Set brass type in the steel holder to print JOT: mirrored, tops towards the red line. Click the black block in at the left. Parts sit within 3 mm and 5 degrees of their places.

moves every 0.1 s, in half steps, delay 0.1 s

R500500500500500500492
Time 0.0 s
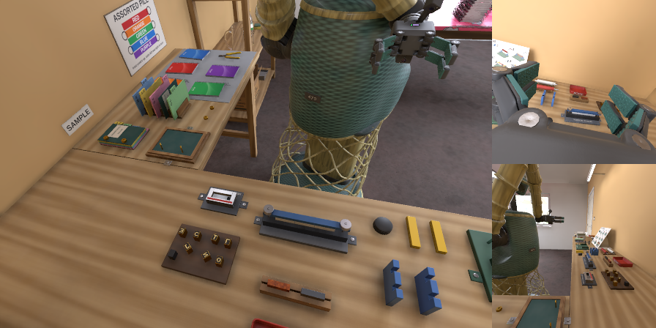C547 R580567373466508406406503534112e506487429

R493502497502500499500
R483504493503502498485
R472508488505502497500
R480508490
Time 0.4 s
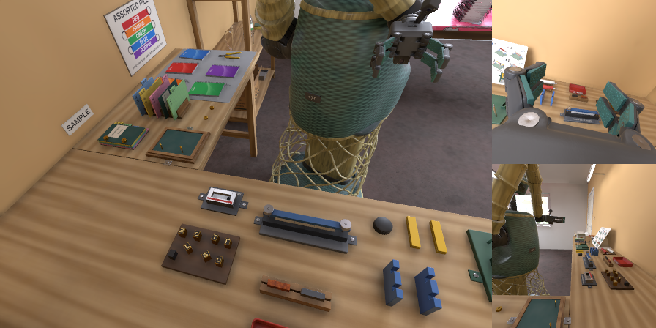C547 R578568372465509407406503535097e504487429

hold
R501500502
hold
hold
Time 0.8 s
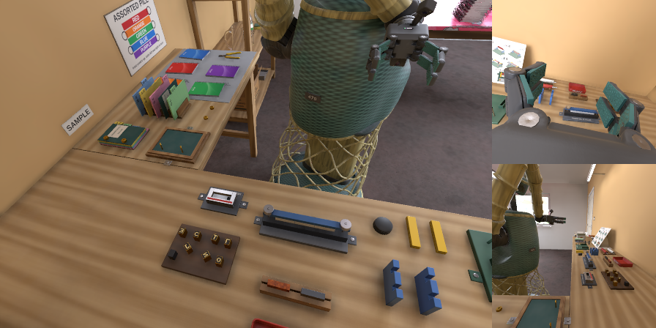C547 R576568371465511407406503535097e501488429

R499500498500502500460
R496502488500502500460
R487504475500500500460
R469510456503500498460
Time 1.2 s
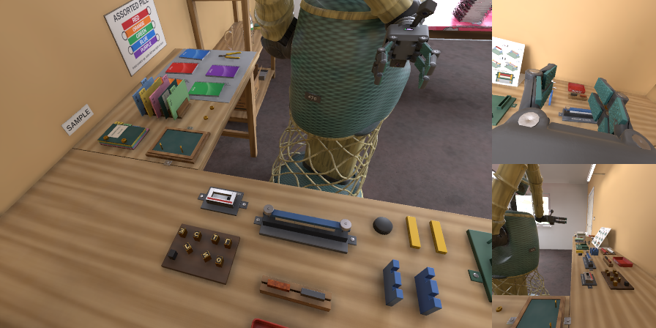C547 R575569369465511407407503536056e501488428

R451518442507504495477
R431528431513506491500
R413536427518508487500e406540496
R400538432518510484500
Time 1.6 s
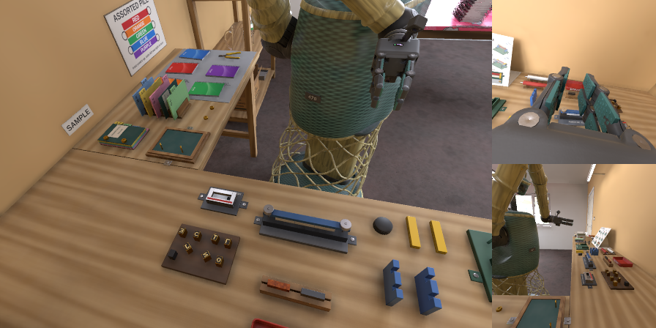C547 R563573356462519409408505539028e489493426

R398540443520512483500
R397542448523514484500
R395542452524514483500
R393542456524516483500
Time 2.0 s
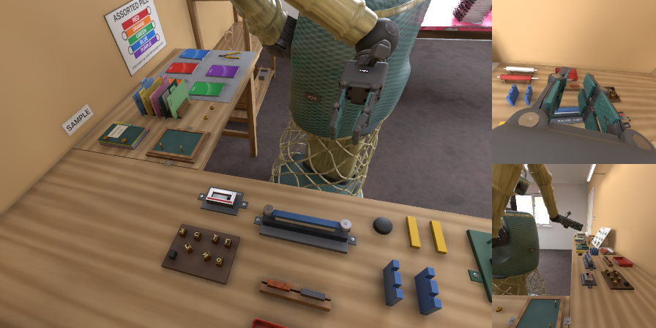C547 R541583343457538418414509549028e467504427

R392544462523516484500
R394546465523516484500
R395546467523516484500
R394546468524518485500
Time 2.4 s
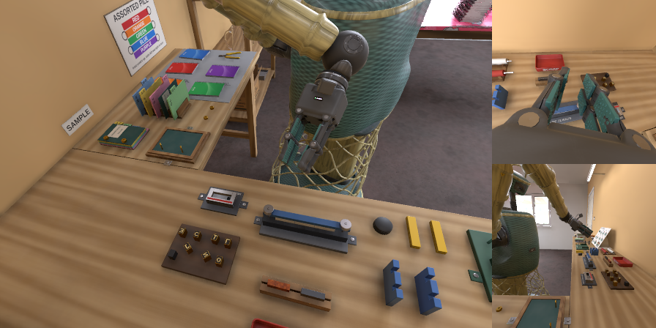C547 R517592334454557432422510561028e449515431

R392548469522518487500
R393550471521516488500
R391552475521516488500
R389552476519516489500
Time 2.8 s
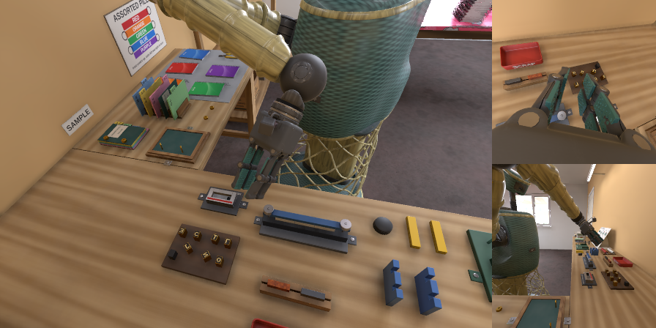C547 R493603327453572449431506572028e437525435

R389554476517514490500
R392560476514512492500
R398560477510510493500
R412558480505506497500
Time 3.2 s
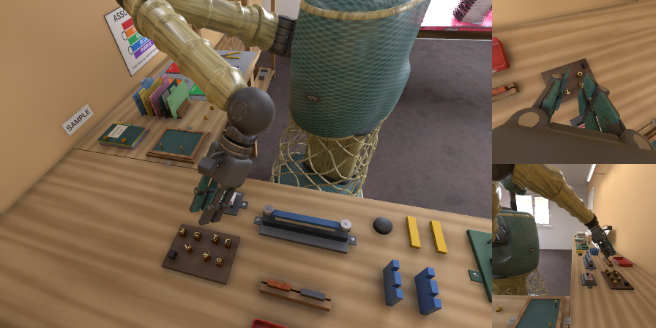C547 R469616322454581464439501579028e428536437

R430554484
R452546488e481536501
R471534491e488528497
R487520495
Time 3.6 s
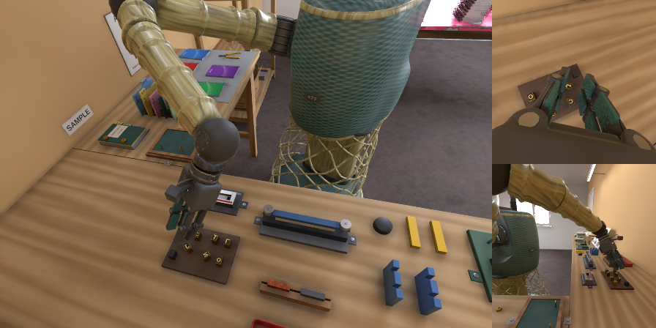C547 R455627318454582466441501581028e423545438

R497510500
hold
hold
hold
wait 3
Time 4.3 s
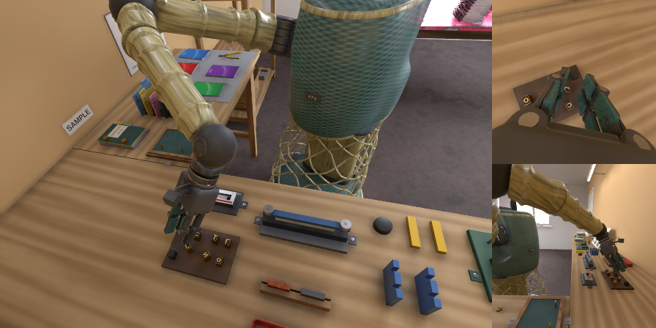C547 R454630318454582465441501580028e422547438

R497516492500500500497
R493532487
R493534487500498500500
R496524491500498500497
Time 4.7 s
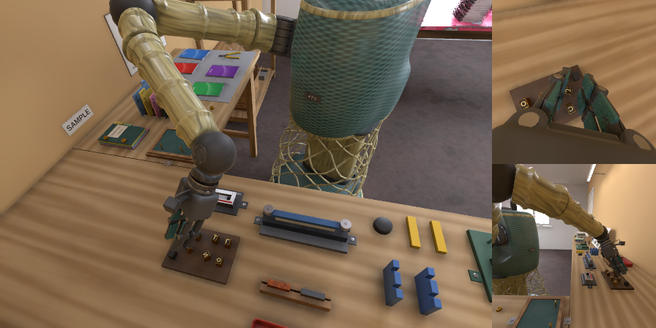C547 R453633317454582465441501580025e422548437

R498518497
R499518498
R500516500
R500512500500500500497
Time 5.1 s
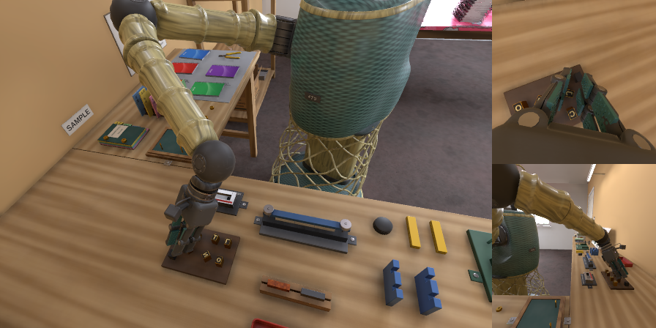C547 R452638315455582465440501580022e422551435

R502508499
hold
hold
R501500502500500500497
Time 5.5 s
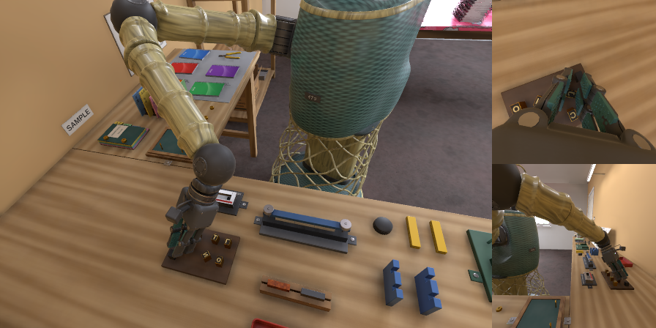C547 R452640315455582465440501580019e422552434

hold
R500500500500500500493
hold
hold
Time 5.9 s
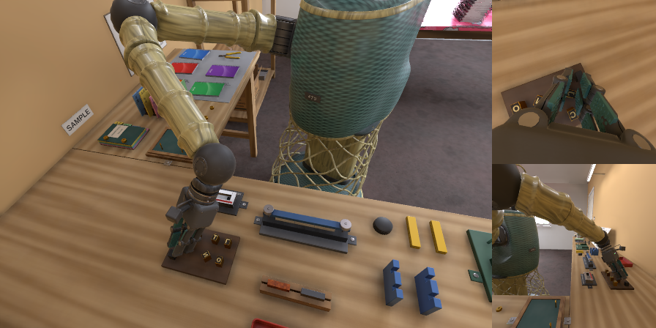C547 R452640315455582465440501580017e422552435

R500496500
R500490500
R501482502
R501474502
R500470500
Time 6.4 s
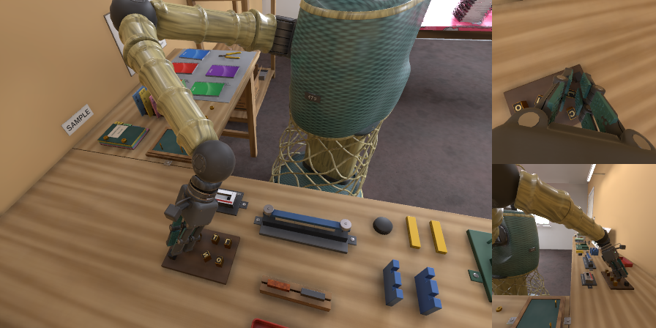C547 R452637316455582465440501580017e422551435

R500472500
R502482499
R502490499
hold
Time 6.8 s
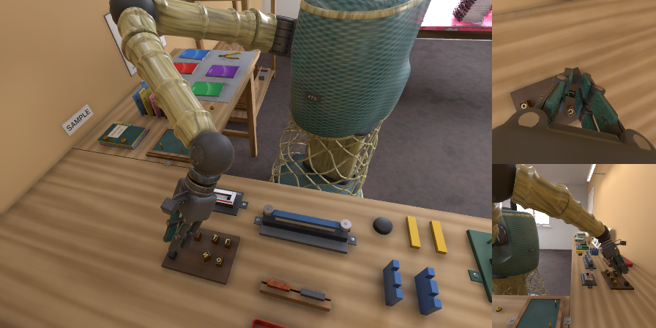C547 R452632315455582465440501580017e422548436

hold
hold
R502494503500494500500
R503490508500488500500
R506486515500476500500
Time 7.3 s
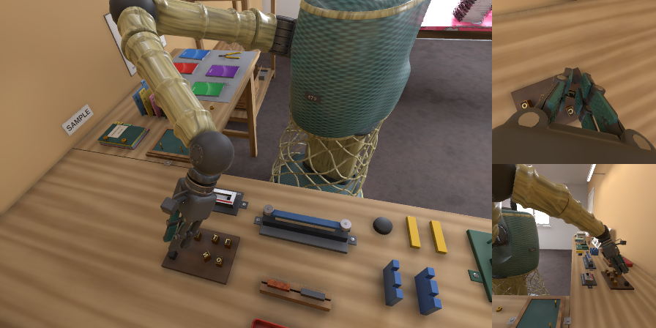C547 R452632316455582464438500579017e422548437

R510488520500462500500
R515490528500448500500
R517492534500438500500e456518583
R518494539500434500500e455524589
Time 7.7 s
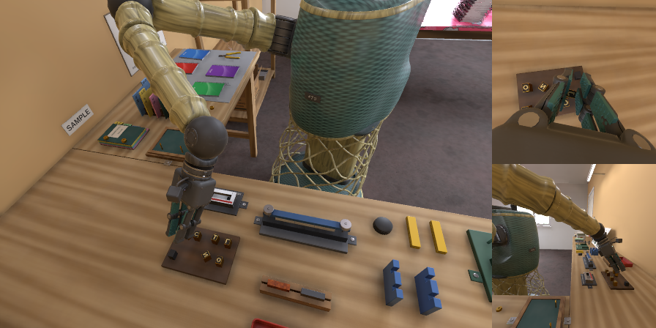C547 R455629320466582454419500559017e417548448

R519496540500432500500e460526588
R519496540500430497500
R519498540500430497500
R519500540500434500500
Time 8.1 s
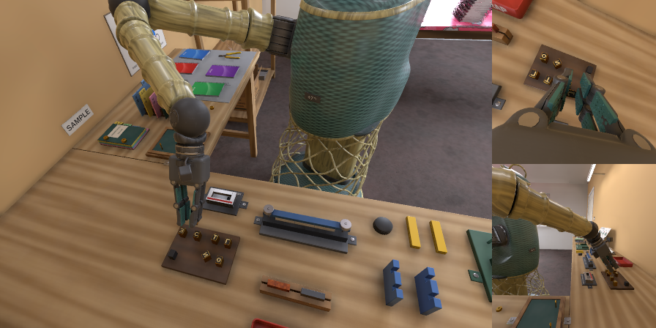C547 R459628329493582443401500513017e408553466

R520500538500436500500
R520500538502436499500
R518504539502438499500e477560536
R516504540499436498500
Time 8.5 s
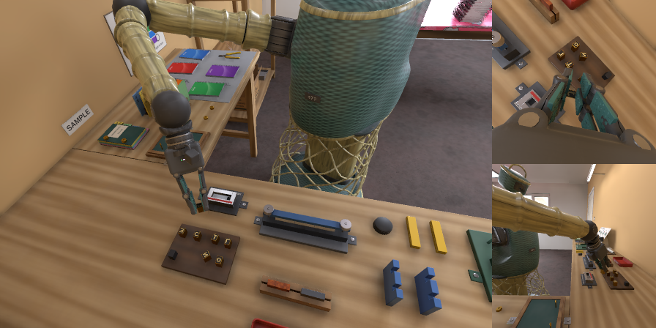C547 R463628337520582446406500465017e403560478

R519506543500434497500
R519506543502434499500
R517508542500434500500
R517510537502440499500
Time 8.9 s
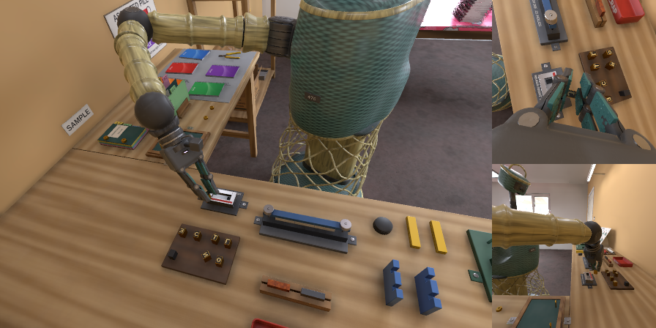C547 R466629347543582461434500425017e400572482

R514510534503450500500
R511512526503462500500
R507514517500474500500
R503514508500486500500
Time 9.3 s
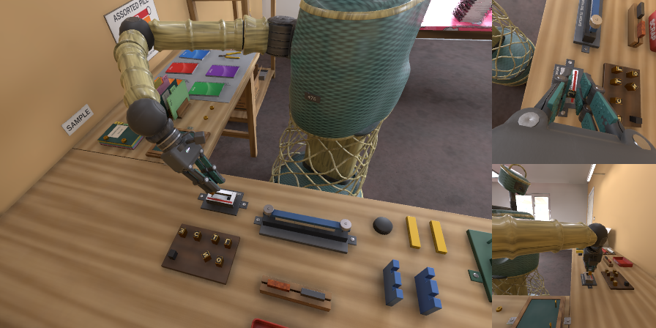C547 R469631354554582480466500406017e399578480

R501508502
R503504500
hold
R500500500
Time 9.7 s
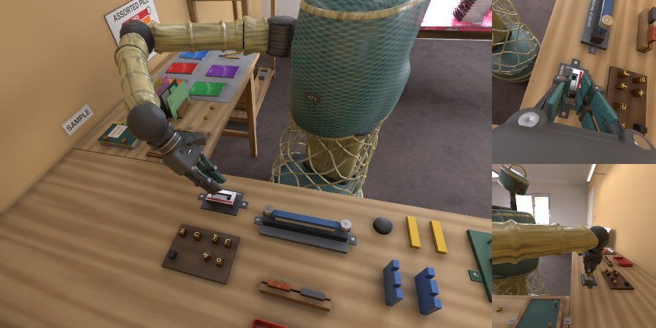C547 R470633355555582484472500404017e399580479

hold
hold
hold
R502504499500498500500
R502510499
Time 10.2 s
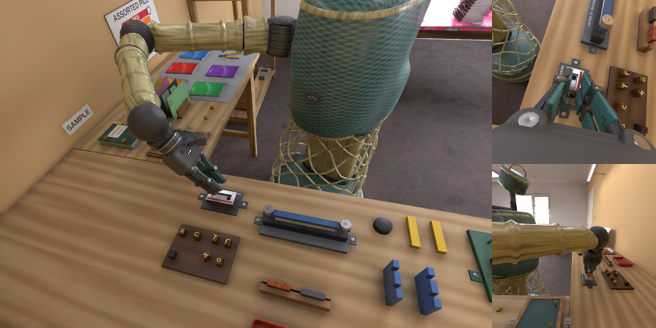C547 R470633355555582484471500404017e399580479

R500510500500498500500
R500506500
R500506500
R502510499
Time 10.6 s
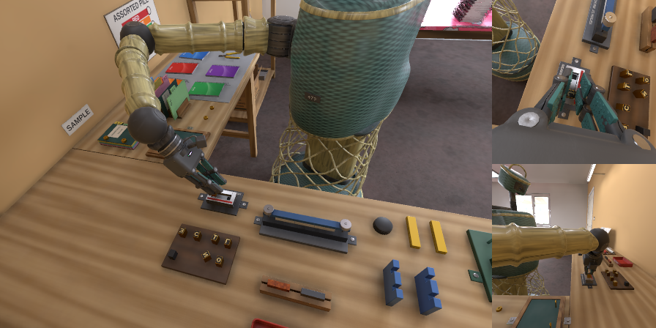C547 R469635355555582484473500404017e399581479

R502512499
R500512500
R497508502
R494504502
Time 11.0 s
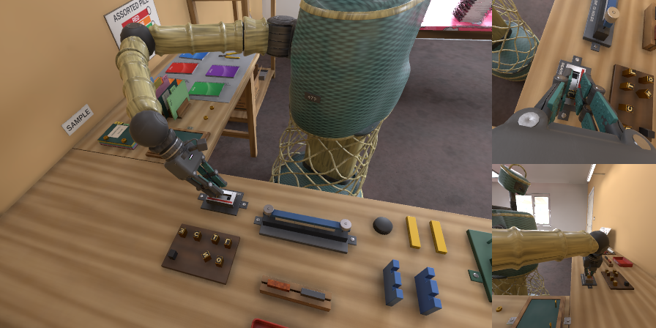C547 R469638355555582484473500404017e399582478

hold
hold
R498500501501500502511
R501498502
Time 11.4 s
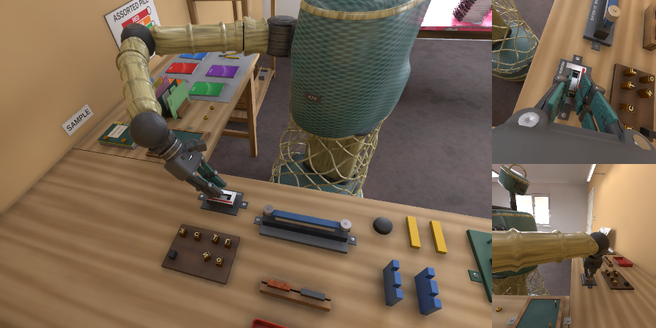C547 R469638355556581484473500404017e399583479

R503486500
R504472495
R505460472
R506456444
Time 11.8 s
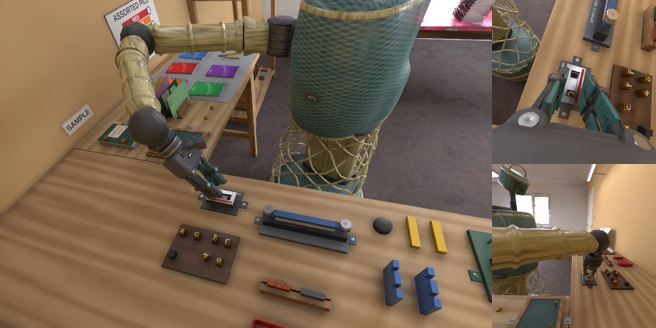C547 R469635355555582484473500404029e399581479

R509466410
R512480386
R512492376
R512502379
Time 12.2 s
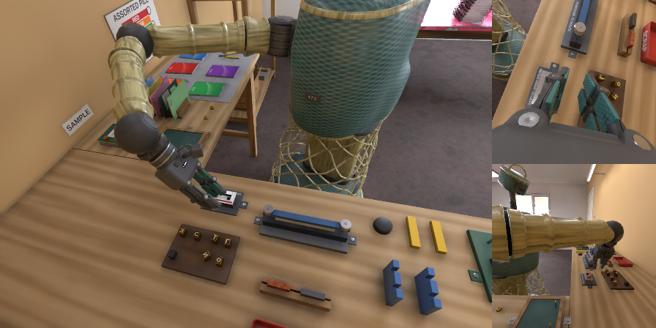C547 R471628337555582485473500404029e403577461

R511510391497500500500
R510518407
R505524435
R504526460
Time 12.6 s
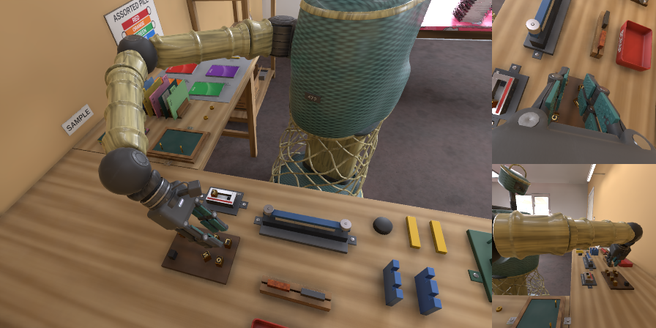C547 R473630313556581485474501403029e412579439

R501520484
R501512494
R500504500
hold
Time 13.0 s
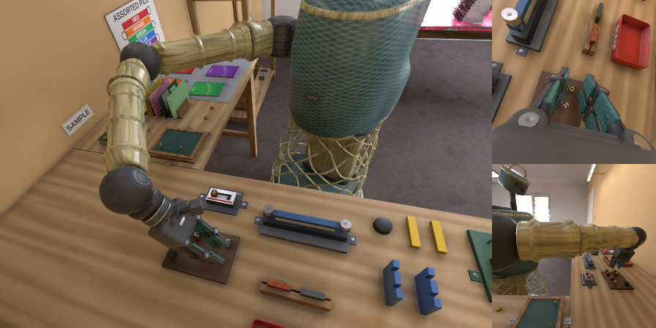C547 R474634308556582485474500403029e414582435

hold
hold
hold
R509506496500498500497
R516510491
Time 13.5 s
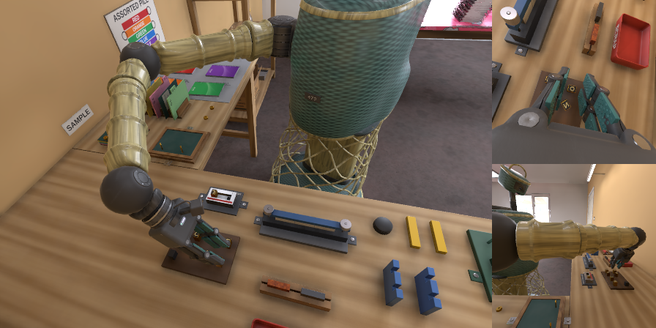C547 R474634308556582484474500404029e414582435

R516510491
R511508495500500500497
R506510498
R502514499
